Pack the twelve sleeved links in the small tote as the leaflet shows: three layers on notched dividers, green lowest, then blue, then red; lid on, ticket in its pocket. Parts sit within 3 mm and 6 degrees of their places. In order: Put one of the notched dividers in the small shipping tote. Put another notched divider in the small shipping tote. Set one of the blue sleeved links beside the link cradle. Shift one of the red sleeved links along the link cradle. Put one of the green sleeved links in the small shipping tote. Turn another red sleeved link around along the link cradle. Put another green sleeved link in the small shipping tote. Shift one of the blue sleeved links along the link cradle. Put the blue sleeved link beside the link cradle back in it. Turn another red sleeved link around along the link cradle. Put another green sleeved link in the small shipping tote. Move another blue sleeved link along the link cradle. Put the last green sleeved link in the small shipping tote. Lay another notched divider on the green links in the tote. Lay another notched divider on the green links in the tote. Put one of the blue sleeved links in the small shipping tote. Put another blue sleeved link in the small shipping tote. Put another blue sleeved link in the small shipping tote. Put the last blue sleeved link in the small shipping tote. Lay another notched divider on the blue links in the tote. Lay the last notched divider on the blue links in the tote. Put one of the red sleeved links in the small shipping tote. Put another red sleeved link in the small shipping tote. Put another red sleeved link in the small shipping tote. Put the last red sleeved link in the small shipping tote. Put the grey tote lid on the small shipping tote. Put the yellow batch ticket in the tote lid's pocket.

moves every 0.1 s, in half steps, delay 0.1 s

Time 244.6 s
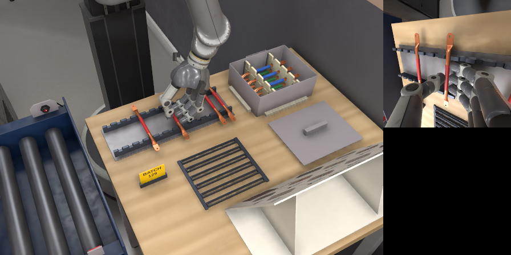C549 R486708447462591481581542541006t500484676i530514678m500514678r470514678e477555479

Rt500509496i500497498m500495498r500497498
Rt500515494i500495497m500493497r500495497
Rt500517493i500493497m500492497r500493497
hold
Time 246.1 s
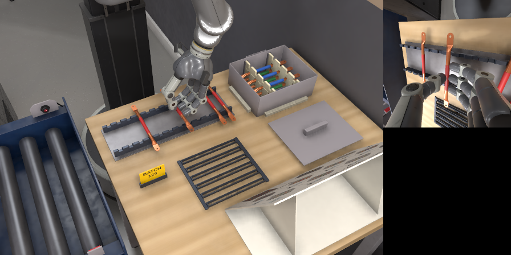C549 R490699448464591478578542546004t500486676i530513678m500513678r470513678e475550483

R592446529499448502500
R603454532498442499500
R609462534500440500500
R609470534499438502500e519490527
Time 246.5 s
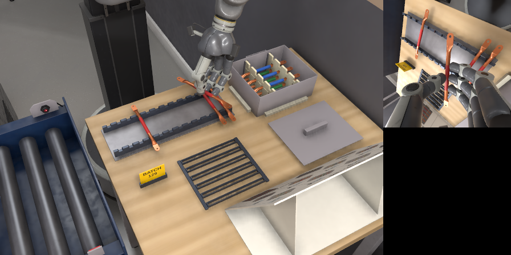C549 R511688454475590465553543573004t500486676i530513678m500513678r470513678e478542494

R611476533500438500500e519494521
R611480533498438499500e519498519
R613484533498436499500
R611492533500436500500
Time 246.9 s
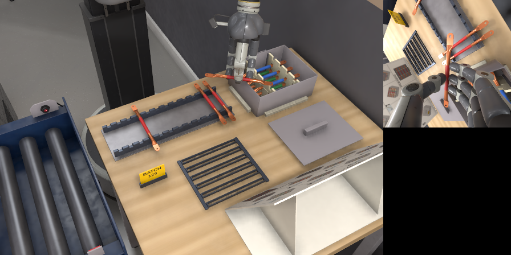C549 R536683462493590457513544589004t500486676i530513678m500513678r470513678e483541499

R613500533501436498500
R604510530499440497500
R588518526499450497500
R564526518501462498500
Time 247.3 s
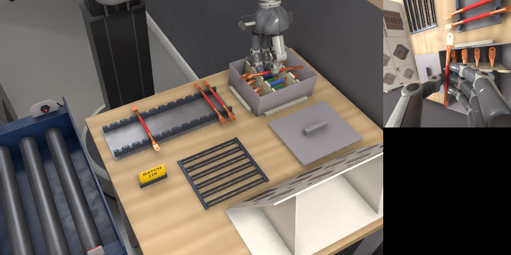C549 R561684469513590458471544585004t500486676i530513678m500513678r470513678e488544500

R533528508501478498500
R514520502
R502510501501498498500
hold
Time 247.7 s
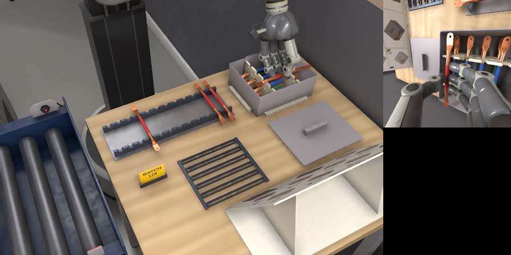C549 R568689471519590461459544580004t500486676i530513678m500513678r470513678e493549498

hold
hold
hold
R501514496
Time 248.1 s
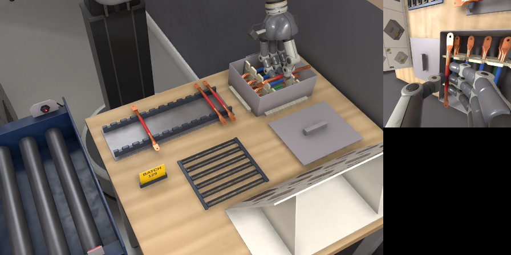C549 R568689471520590461459544580004t500486676i530513678m500513678r470513678e493549498

R502530494499502497500
R502534494e518522489
R501528498498500499500e514520490
R498522499
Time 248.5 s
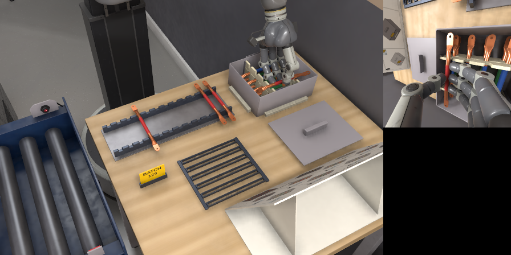C549 R568695470520589460460545580004t500486676i530513678m500513678r470513678e496552496

R500518500
hold
R500502500t500510495i500495498m500494497r500495498
Rt500504498i500498499m500498499r500498499
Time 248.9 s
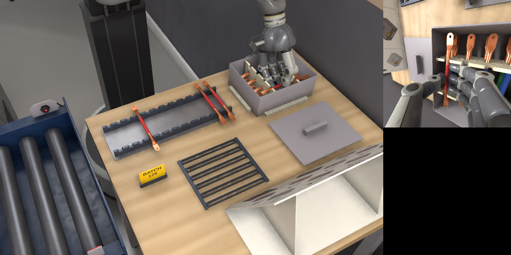C549 R568698470520589460460545580004t500486676i530513678m500513678r470513678e498555495

Rt500499500i500501500m500501500r500501500
Rt500498500i500502500m500502500r500502500
Rt500497500i500503500m500503500r500503500
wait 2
Rm500501500
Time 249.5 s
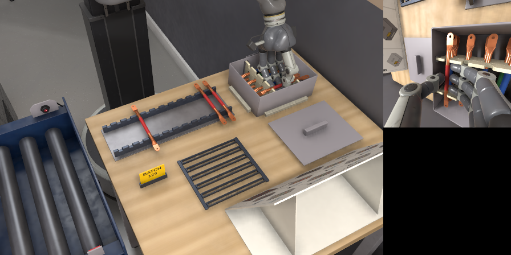C549 R568698470520589460460545580011t500482676i530517678m500517678r470517678e498555495

Rt500499500
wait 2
R497492501
R496484505
R494472513
R489464515
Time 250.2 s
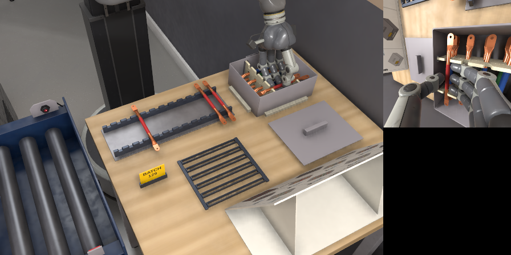C549 R568696470520589460460545580012t500481676i530517678m500517678r470517678e497553496

R477462512500506500500
R461464504500514500500
R433470492502528501500
R409474478502540501500
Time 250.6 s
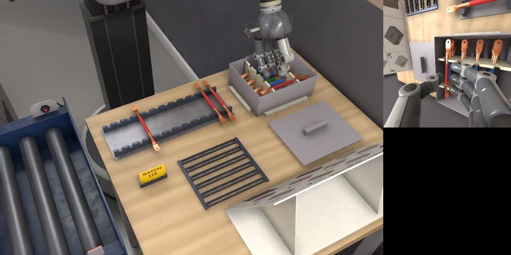C549 R563688472519589459464546582012t500481676i530517678m500517678r470517678e492546500

R394482469501548503500
R388490463501552503500
R387496460502552501500e463484492
R386500456502554501500e462488486
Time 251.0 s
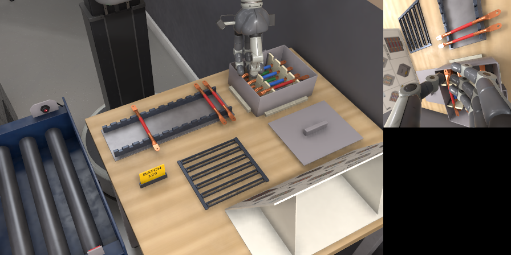C549 R540684466504590456494544589012t500481676i530517678m500517678r470517678e483539502

R384504455501554503500e469494486
R386508456501552503500e469496484
R389510454502552501500e471500478
R387514452500552500500e470504474
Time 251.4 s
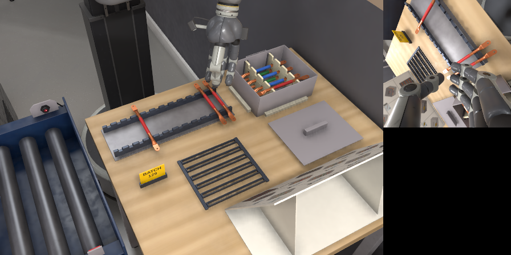C549 R515684457486590459530543585012t500481676i530517678m500517678r470517678e475537499

R389518453500552500500
R390522455502552501500
R393528454502552501500
R397534455500548500500
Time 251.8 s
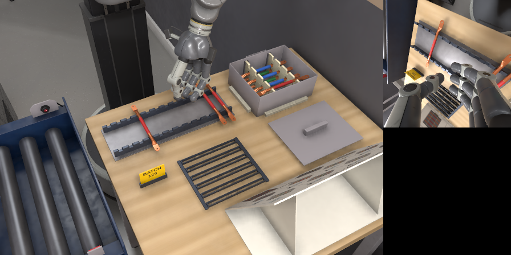C549 R490688447472591468561542567012t500481676i530517678m500517678r470517678e468539493

R410544461499542502500
R428548469500534500500
R458544480500520500500
R480532491500508500500
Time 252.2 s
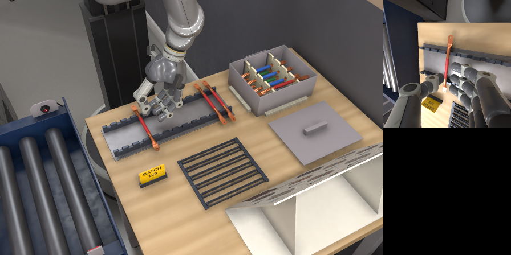C549 R469698439463591480580542544012t500481676i530517678m500517678r470517678e464546482

R494516498
hold
hold
R500508500
